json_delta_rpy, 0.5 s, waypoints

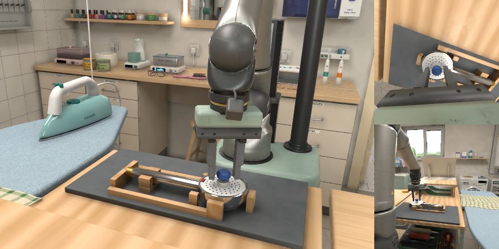R 459 23 958, 0 0 -100, 39 -92 0, 35. Camera 1005 137 1240, -89 -31 -33, -33 94 2

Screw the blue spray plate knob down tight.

{"arm": {"position": {"x": 0.7, "y": -0.2, "z": -0.4}, "rotation": {"roll": 0.1, "pitch": 0.0, "yaw": 61.0}}}
